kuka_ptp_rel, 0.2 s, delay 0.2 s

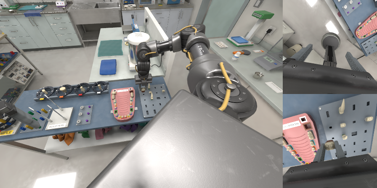R joints 86 61 -106 105 -72 -6 -9, 447 -438 130, 0 0 -100, -62 -79 0, 31. L joints 138 20 -100 126 -67 40 -160, 371 112 463, 0 0 -100, 0 -100 0, 110. Torso joints 913. Base. Head -47 52. Camera 102 -55 718, 43 -45 -78, -73 -69 0

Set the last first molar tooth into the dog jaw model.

R: PTP_REL {A1 -0.92, A2 -5.46, A3 0.19, A4 -9.27, A5 0.67, A6 2.08, A7 -3.37}
R: GRIP(0.0)
L: PTP_REL {A1 -0.01, A2 -0.08, A3 -0.01, A4 -0.09, A5 -0.01, A6 0.02, A7 -0.02}
